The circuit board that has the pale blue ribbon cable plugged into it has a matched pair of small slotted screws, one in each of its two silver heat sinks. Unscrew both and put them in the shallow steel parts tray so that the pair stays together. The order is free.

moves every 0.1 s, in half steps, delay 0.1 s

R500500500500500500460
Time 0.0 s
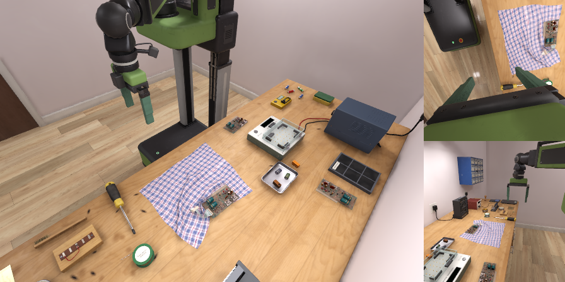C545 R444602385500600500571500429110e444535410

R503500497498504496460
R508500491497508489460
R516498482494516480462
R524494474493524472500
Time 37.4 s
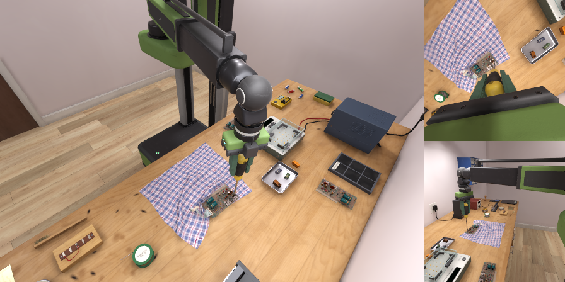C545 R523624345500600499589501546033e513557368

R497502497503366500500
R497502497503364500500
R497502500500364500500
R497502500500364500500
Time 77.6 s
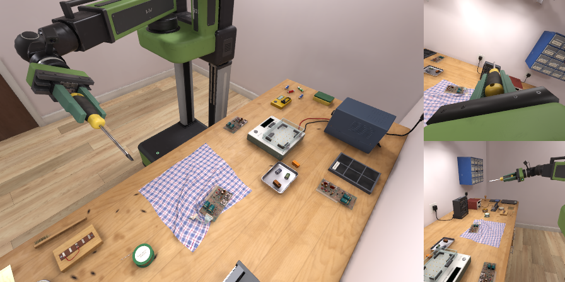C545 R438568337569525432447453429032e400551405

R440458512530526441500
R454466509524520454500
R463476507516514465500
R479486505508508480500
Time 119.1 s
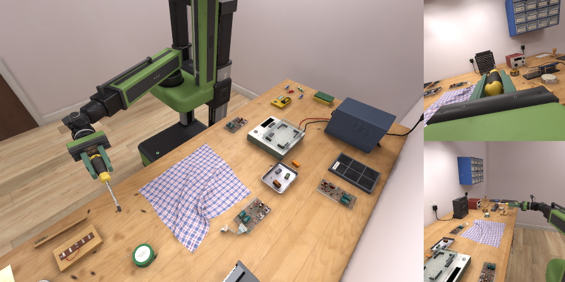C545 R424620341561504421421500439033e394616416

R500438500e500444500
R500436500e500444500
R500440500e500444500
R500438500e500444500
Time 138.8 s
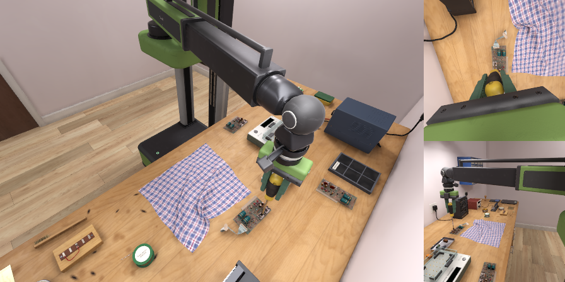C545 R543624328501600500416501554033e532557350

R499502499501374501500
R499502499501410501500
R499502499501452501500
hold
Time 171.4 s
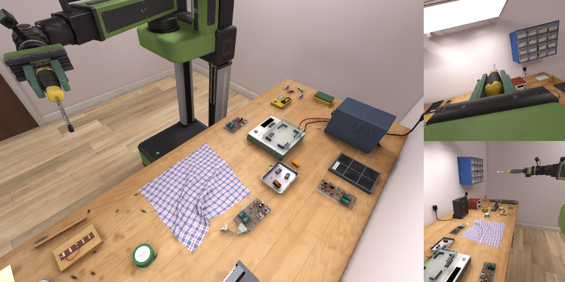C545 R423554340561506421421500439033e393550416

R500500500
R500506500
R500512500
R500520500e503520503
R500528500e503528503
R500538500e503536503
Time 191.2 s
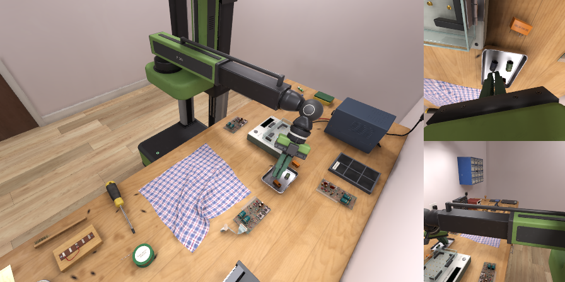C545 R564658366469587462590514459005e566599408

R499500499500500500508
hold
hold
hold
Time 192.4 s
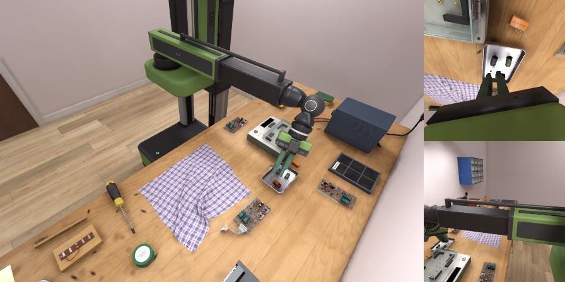C545 R563651365469587462590514459013e566593408

R500436500e501444501
R499450499e497448494
R499470499e497466494
hold
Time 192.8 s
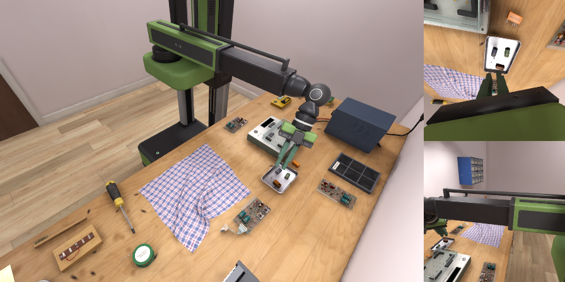C545 R563643365469587462590514459013e566585408

hold
hold
hold
R476522464515516484540
R452540428529534469540
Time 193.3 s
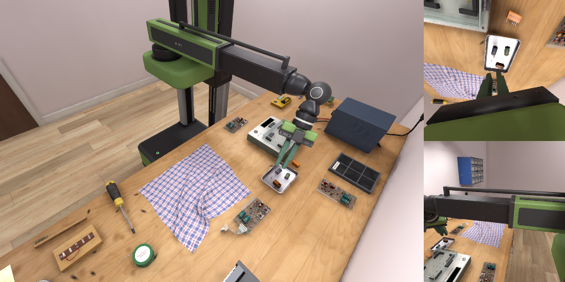C545 R563643365470589464589513457017e565583406

R431546398541546456540
R427538391542550452540
R424524391541550450536
R427512394536548452500
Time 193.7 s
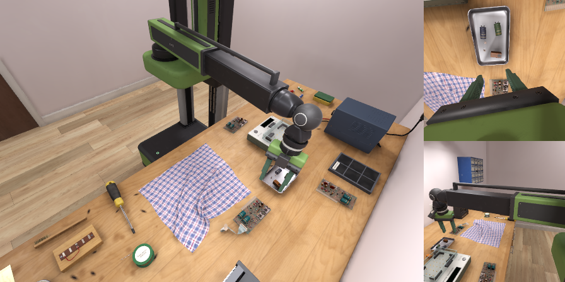C545 R552649349487599490578504438068e550583380

R446504423524532465500
R472500460512516481500
R493498490
hold
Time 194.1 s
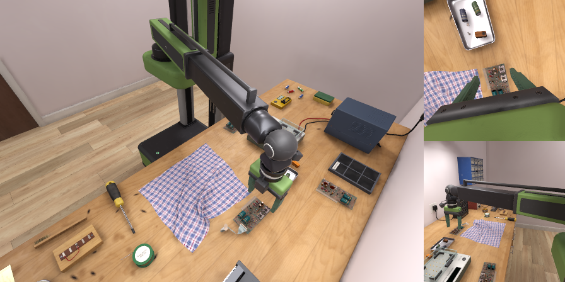C545 R544650337505600505566500425082e530583356

hold
R500502500
R500510500e501510501
R500526500e500526500
R500544500e500542500
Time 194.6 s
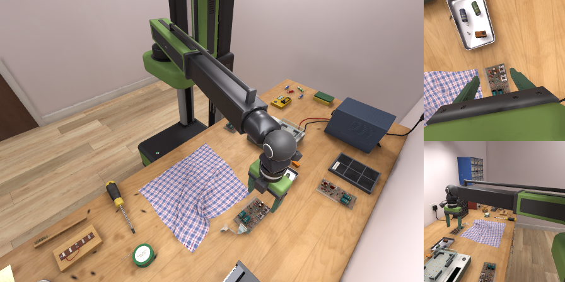C545 R544651337505600505566500425082e529584356

R500556500e500552500
R500554500e500554500
R500540500e500540500
hold
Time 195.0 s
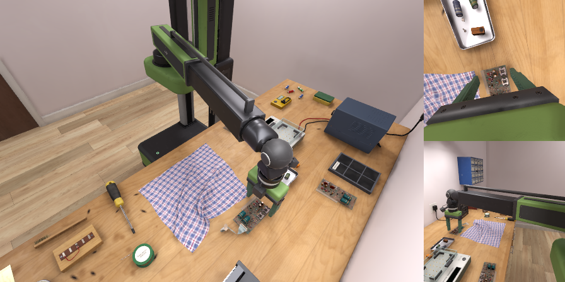C545 R544659337505600505566500425082e529592356

hold
hold
R500500500500500500460
R500500500500500500460
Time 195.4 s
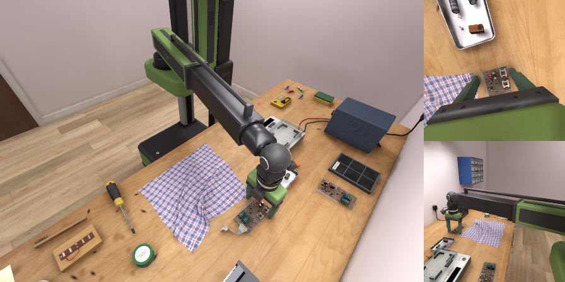C545 R544661337505600505566500425082e529594356

R500500500500500500460
R500500500500500500490
R500500500500500500490
R500500500500500500490
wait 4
R500498500
R499486499e500486500
R499470499e499470499
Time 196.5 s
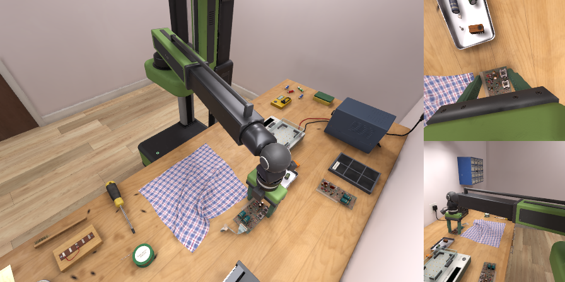C545 R544661337505600505566500425070e529594356

R499450499e499456499
R500436500e499448499
R500430500e499444499
R500430500e499444499
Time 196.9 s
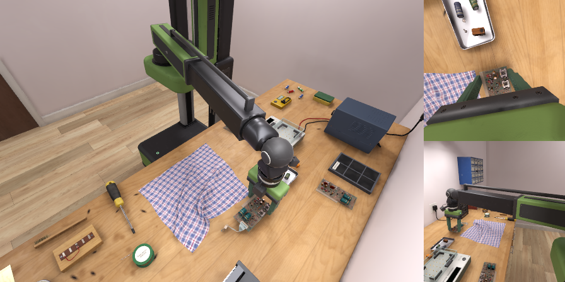C545 R544655337505600505566500425070e529588356

R500430500e500444500
R500438500e501444501
R500452500e501452501
hold
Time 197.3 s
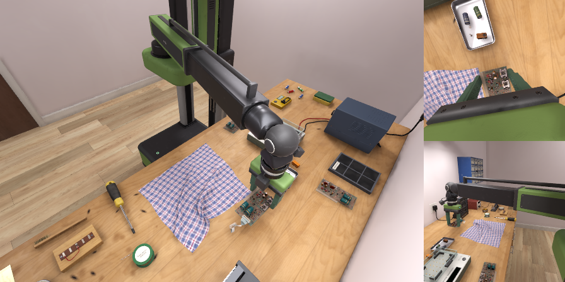C545 R544645337506600505566500425070e529578356

hold
hold
hold
hold
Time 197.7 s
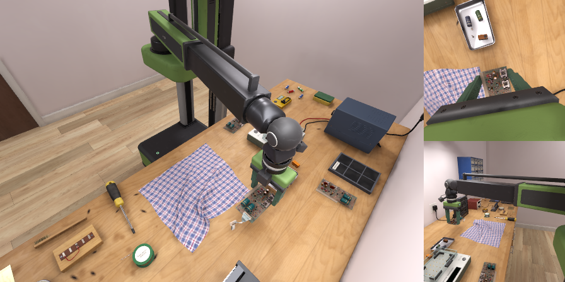C545 R544641337505600505566500425070e529574356

R469500515500502500500
R439500531500504500500
R417498543
R413498547500504500500
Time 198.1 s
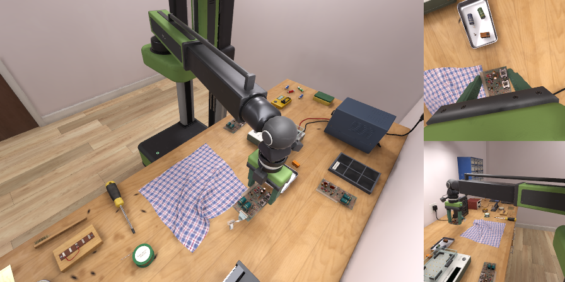C545 R540641339505600505566500424070e525574358

R415500547
R421500547501504501500
R445500533
hold
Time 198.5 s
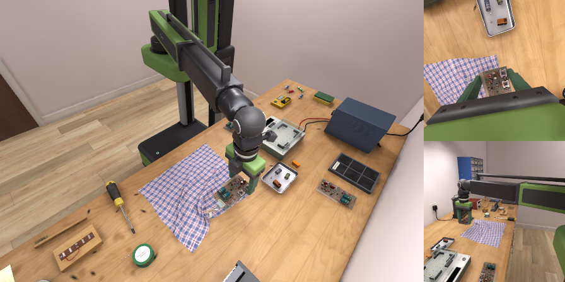C545 R524641348506600504564500423070e509574368

hold
hold
R500500500
hold
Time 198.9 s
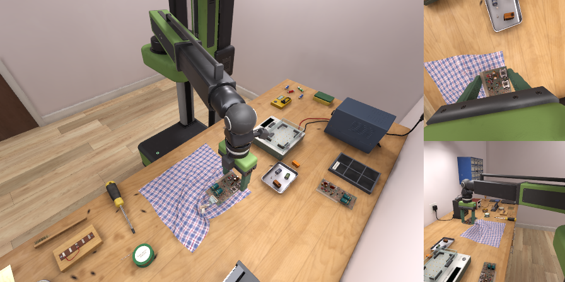C545 R522641349505600505563500423070e508574369

R500502500
R500510500e500510503
R500526500e500526503
R500544500e500542503
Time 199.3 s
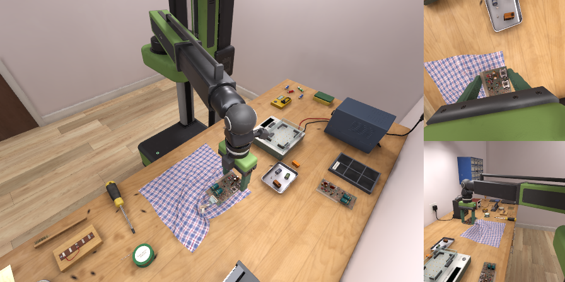C545 R522642349505600505563500423070e508575369

R500560500e500552503
R500570500e502556504
R500568500e502556504
R500568500e500556503
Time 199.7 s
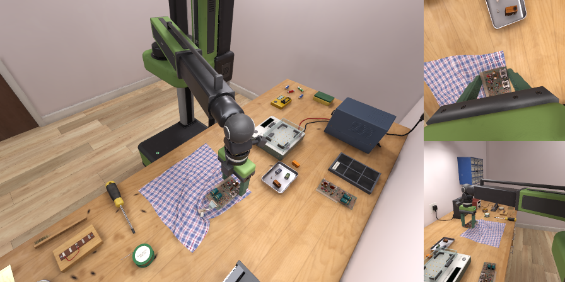C545 R522650349505600505563500423070e508583369

R500562500e499556501
R500550500e497550500
hold
hold
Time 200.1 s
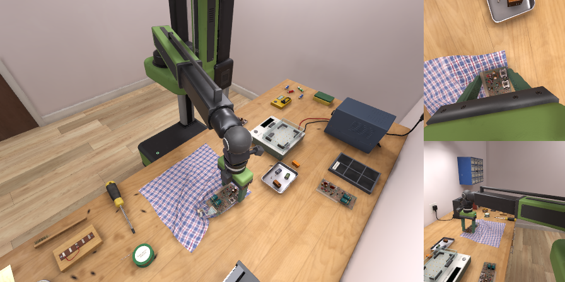C545 R522660349505600505563500423070e508594369

hold
hold
hold
hold
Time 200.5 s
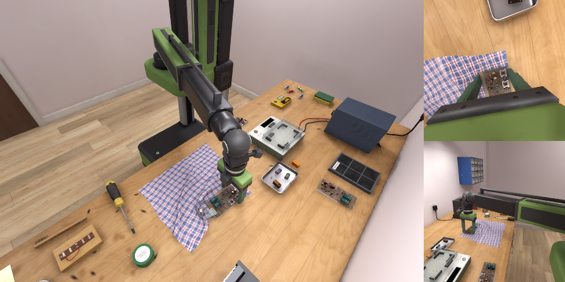C545 R522661349506600505563500423070e508594369

R500500500500500500512
hold
hold
hold
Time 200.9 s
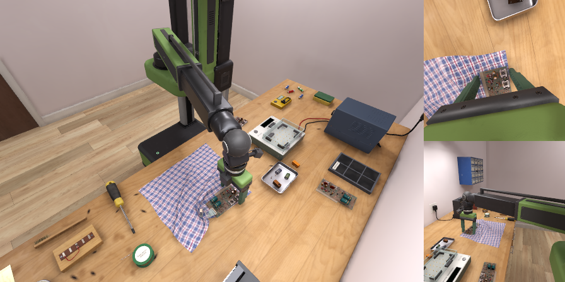C545 R522661349506600505563500423082e508594369

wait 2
R500498500
R499490499e499490501
R499476499e499476501
R500460500e499460501
R500444500e499450501
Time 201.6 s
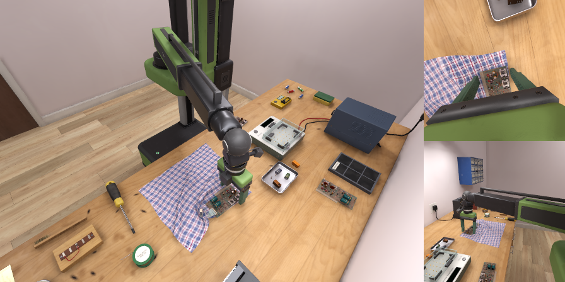C545 R522660349505600505563500423082e508593369

R500432500e499446501
R500430500e497444500
R500430500e499444501
R500432500e500444503
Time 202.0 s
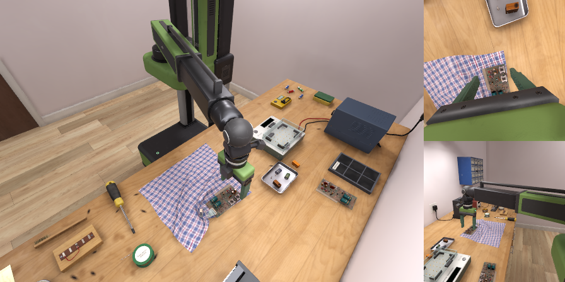C545 R522650349506600505563500423082e508584368

R500432500e500444503
R500432500e500444503
R500430500e499444501
R500432500e499444501
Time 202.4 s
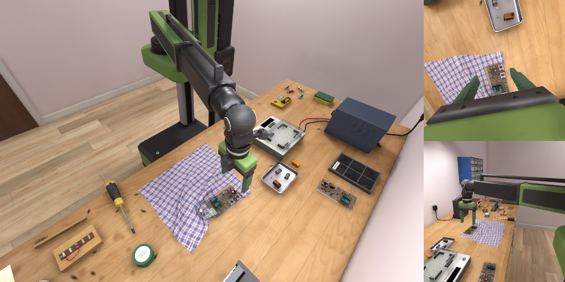C545 R522640349506600505563500423082e508574369

R499432499e499444501
R499436499e500444503
R500448500e502448504
R500466500e502466504
